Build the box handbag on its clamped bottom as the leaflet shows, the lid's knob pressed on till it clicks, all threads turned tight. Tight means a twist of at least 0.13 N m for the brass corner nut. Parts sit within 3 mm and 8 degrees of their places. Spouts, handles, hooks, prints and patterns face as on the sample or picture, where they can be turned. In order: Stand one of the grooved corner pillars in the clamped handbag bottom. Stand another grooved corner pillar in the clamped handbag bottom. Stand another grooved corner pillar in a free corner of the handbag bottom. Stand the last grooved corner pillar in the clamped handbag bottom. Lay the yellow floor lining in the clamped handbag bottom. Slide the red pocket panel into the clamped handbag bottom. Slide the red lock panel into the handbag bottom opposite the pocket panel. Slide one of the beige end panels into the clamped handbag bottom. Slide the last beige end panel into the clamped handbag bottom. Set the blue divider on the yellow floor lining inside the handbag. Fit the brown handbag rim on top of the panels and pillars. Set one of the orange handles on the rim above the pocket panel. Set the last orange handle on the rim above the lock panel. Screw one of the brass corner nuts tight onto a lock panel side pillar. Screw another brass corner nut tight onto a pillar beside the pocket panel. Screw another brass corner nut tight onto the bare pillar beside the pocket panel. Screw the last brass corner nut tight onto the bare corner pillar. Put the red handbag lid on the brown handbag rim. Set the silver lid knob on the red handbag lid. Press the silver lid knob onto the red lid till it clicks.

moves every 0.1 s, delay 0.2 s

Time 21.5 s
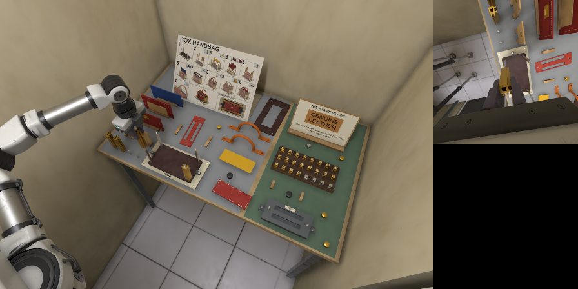C557 R419696393500600499545501589021e349638337

R499514500
R500516500
R500518500
R500526500
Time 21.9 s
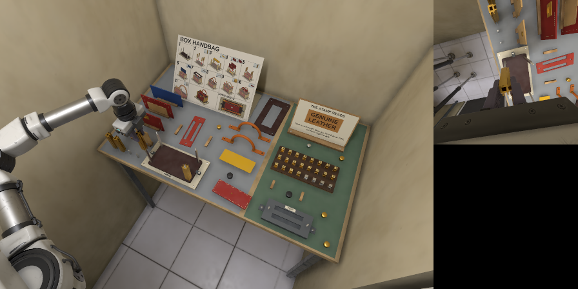C557 R418700393501600499545500589021e348640337

R500535500
R500540500
R500539500
R499533500
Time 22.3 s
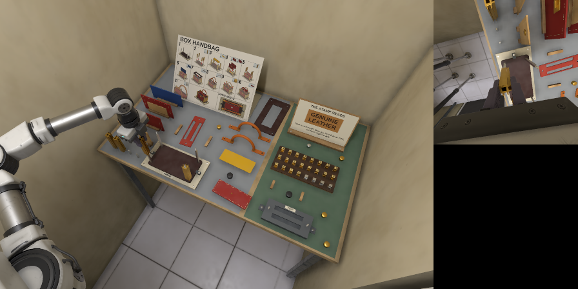C557 R418711394501600500545500589021e347645338

R499525500
R499517500
R499511500
R499506500
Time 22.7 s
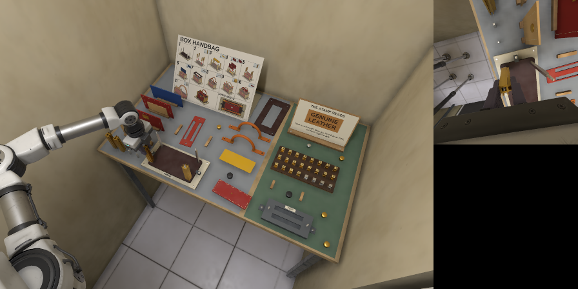C557 R418724393501600499545500589021e347651340

hold
hold
R499501500500500501510
hold
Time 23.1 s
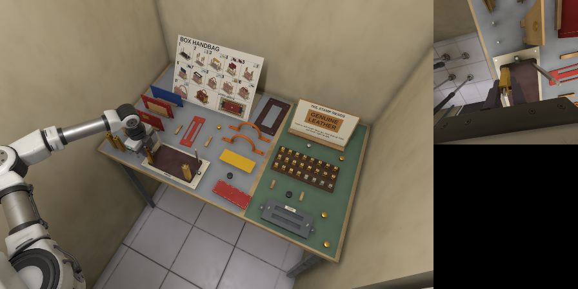C557 R418727393501600499545500589021e347652340

hold
hold
hold
hold
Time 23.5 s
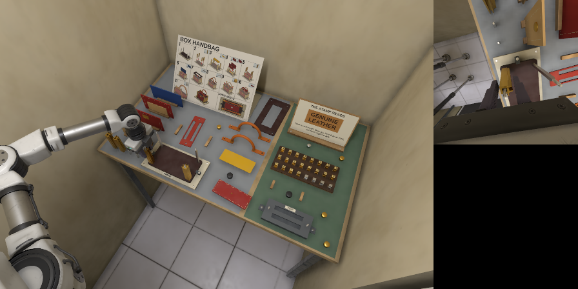C557 R418727393500600499545501589031e347652340

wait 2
R500491500
R500482500
R500473500
R500469500e499488496
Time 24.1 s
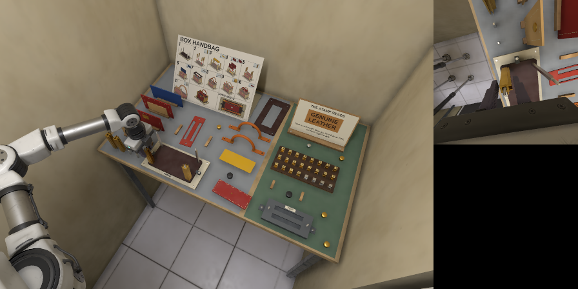C557 R418725394500600499545500589031e347652340

R500473500
R500481500
R500491500
hold
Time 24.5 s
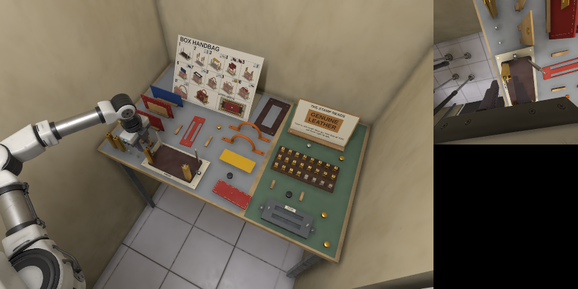C557 R418713393500600500545500589031e347646339

hold
R500500500 B501500501
B508496509
B522491522
B537485538
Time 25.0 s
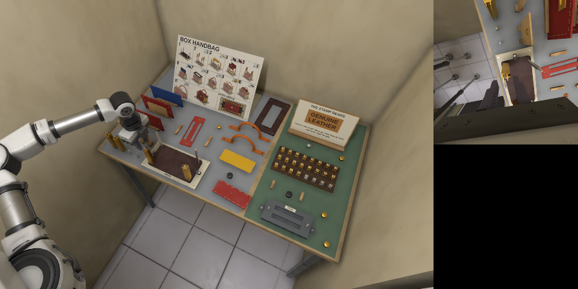C557 R417712394500600499545500590031e347646339

B548481548
B552479553
B549480550
B540483542
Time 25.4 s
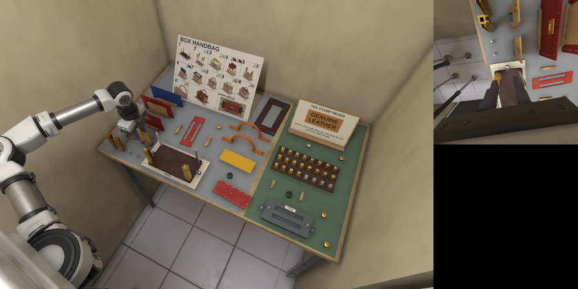C557 R413713407500600499535500594031e349646344

B527489528
B513495512
B510495501
B519488498
